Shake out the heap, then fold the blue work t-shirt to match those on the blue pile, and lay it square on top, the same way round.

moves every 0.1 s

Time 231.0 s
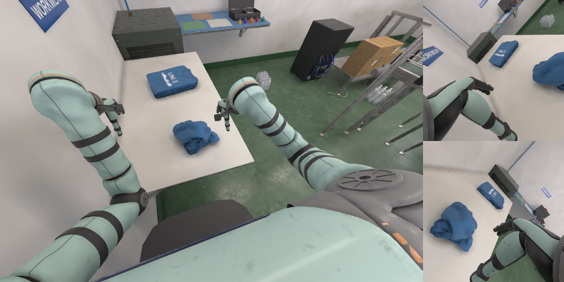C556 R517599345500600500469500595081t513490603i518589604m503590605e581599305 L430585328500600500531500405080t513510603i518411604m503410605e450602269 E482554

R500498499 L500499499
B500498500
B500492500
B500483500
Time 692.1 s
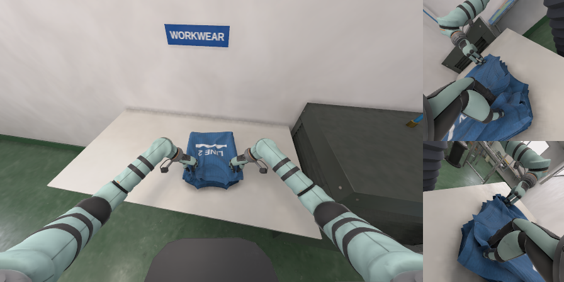C547 R534650341500600500401500514004t512527606i518544606m503544608e591607276 L480650341500600500401500486002t512473605i517458605m504458606e421605278 E500545

Rt503523492i498485494m501489495 Lm500515490
Rt505539480i497475486m502484490
Rt508547469i494469480m502479487
Ri493472482 Lt507456472i497529481m501516490
Ri495471481
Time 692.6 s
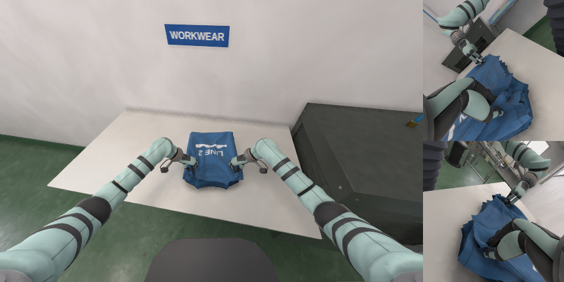C547 R534650341500600501401500514001t512528606i518541605m503544607e591607276 L480650341500600500401500486001t513472605i518458605m504458606e421605278 E500545

hold
Li496529481
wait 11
R501497499 L500497499
R501495499 L500494499
R501492499 L499491499
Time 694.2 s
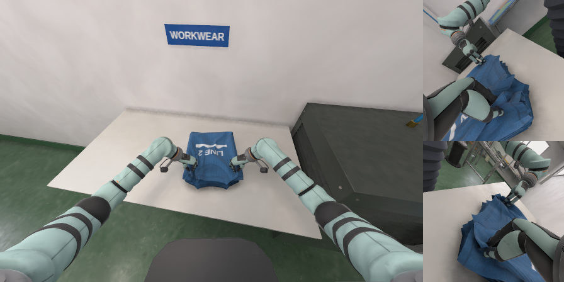C547 R535649341500600500401500514001t512529606i518541605m503544608e592607276 L480649341500600500401500486001t513472605i518458605m503458606e420605278 E500545

R501489499 L498489499500500499500
R501490499 L498490498
R501492499 L499492498e502499501
Le503500501
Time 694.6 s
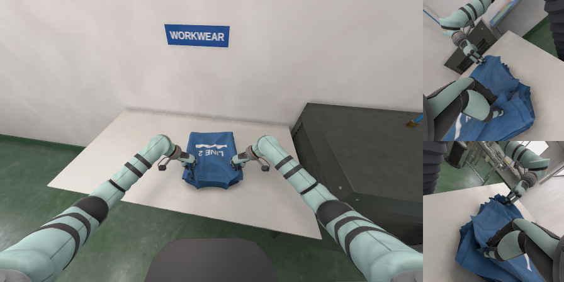C547 R535645341500600500401500514001t512529606i518541605m503544608e593606277 L480645341501600500401501486001t513472605i518458605m503458606e419605278 E500545

hold
R500499499499499500500
hold
R500498499500500500500
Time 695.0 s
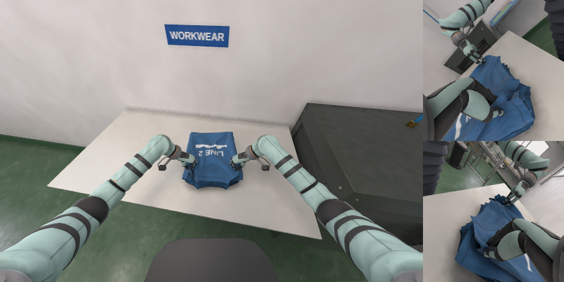C547 R535645341500600500401500513001t512529606i518541605m503544608e593605277 L480645341501600500401501486001t513472605i518458605m503458606e419605278 E500545

L500498499
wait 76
Li496529481
hold
hold
R500501499 L499501499
R500503499 L499504499
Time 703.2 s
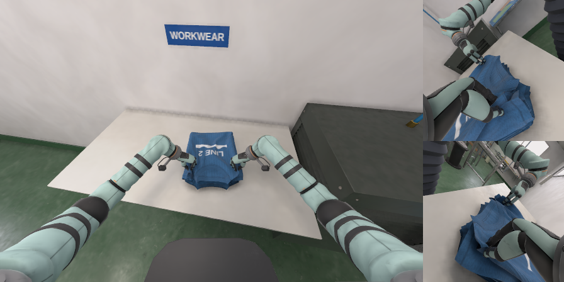C547 R535646341500600500401500513001t512529606i518541605m503544608e593606277 L479646341501600500401501486001t513472605i518458605m503458606e419605278 E500545

R501504499 L499504498499500501500
R501504498501501500500 L499503498
L499502499
hold
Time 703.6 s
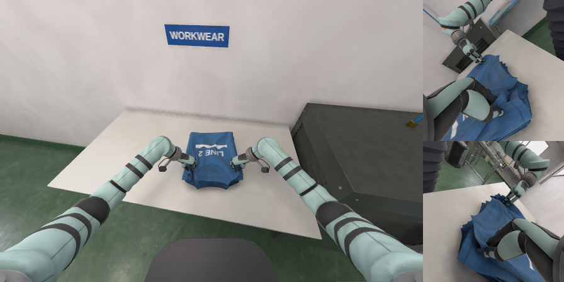C547 R535648341500600501401500514001t512529605i518541605m503544608e593606276 L479648341500600499401500486001t513472605i518458605m503458606e420605278 E500545

R500499499
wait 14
Rt508544472i496473483m502481488 Lt506458474i496527483m501515491
R501498499t504528486i498488493m501493494 L499498499t503474488i498512493m501503496
Rt502501497i500510500m500511498 Lt501499498i500488501m500486500
R501498499t501487499i500521500m500518498 L499498499t500513500i499480501m500480500
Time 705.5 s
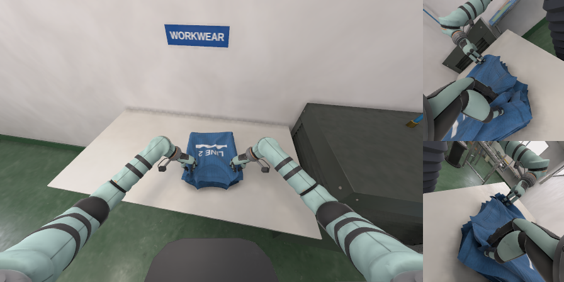C547 R536648341500600500401500514003t512530604i519544606m503547606e593606276 L479648341500600499401500486003t514471604i521456605m504453606e419605278 E500545

R502499499t501483500i499522499m500517498 L498498499t499516500i497478499m499482499
Rt500484500i498517499m500513499 L498498499501501500500i497485498
R501498499t500493500i499506500m500505500 Lt499506500i499494499m500496500
R501498499499499500500t500499500i500500501 Lt500501500i500499500
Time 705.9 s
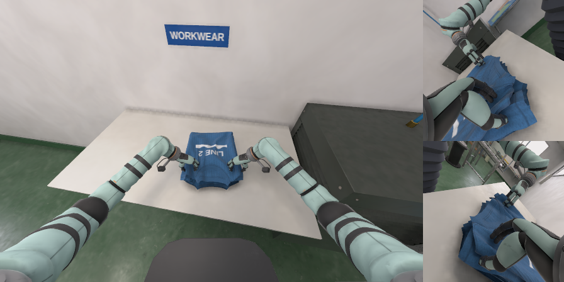C547 R536648341500600500401500514039t513514604i517566605m503565605e593606276 L478647341500600500401500487037t513486604i517435605m503435605e419605278 E500545

R501498499m500499500 L499498498i500501501m500501500
Ri500498500 Lm500501500
R501498499 L498498499
hold
